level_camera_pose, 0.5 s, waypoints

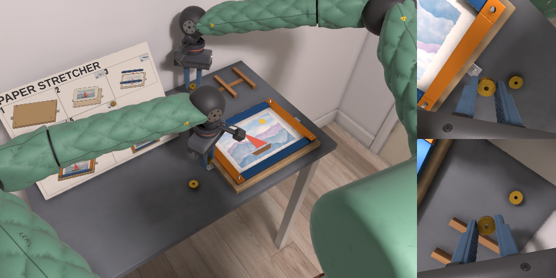R -45 753 871, -3 98 -17, -98 0 19, 25. L 1 773 586, 0 100 -1, -53 0 -85, 25. Base. Camera 1640, 1 76 65, 100 -1 0
R489688468497598483402500519025 L500693396500600499447500415025 B500500500

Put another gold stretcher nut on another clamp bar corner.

R523683468502598482401500489000 L497691424500600500531500405000 B500500501
